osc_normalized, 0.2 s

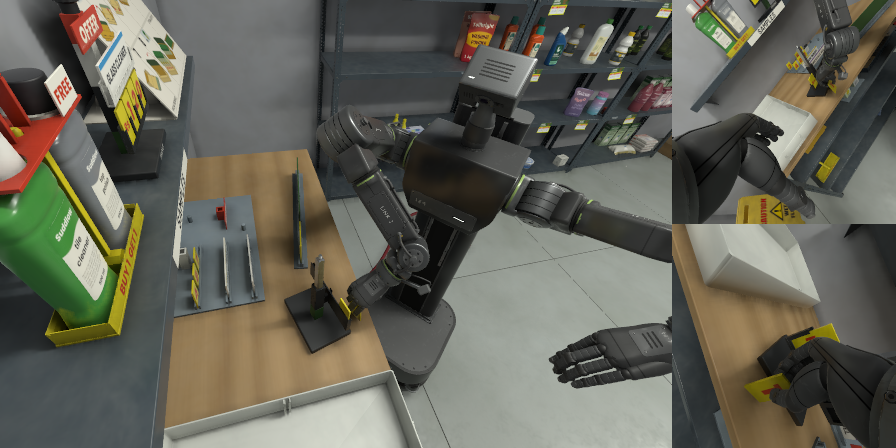R 471 -42 910, -7 -28 -96, 97 -25 0, 12, tips 12 27 104, 20 52 106, 5 52 105, -8 34 56, -18 33 50. L 482 341 1147, 1 0 -100, -55 84 0, 81, tips 13 10 103, 18 -89 104, 3 -90 105, -11 -90 102, -24 -88 86. Base. Camera 885 118 1609, -61 -37 -70, -58 81 7

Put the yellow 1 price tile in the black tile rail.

[-0.003, 0.003, 0.002, -0.040, 0.018, 0.007, 0.70, 0.000, 0.000, 0.000, 0.000, 0.000, 0.000, 0.000, 0.000, 0.000, 0.000, 0.000, 0.000, 0.000, 0.000, 0.000, 0.000, 0.000, 0.000, 0.000, 0.000, 0.000, -1.00, 0.000, 0.000, 0.000, 0.000, 0.000, 0.000, 0.000, 0.000, 0.000, 0.000, 0.000, 0.000, 0.000, 0.000, 0.000, 0.000, 0.000, 0.000]
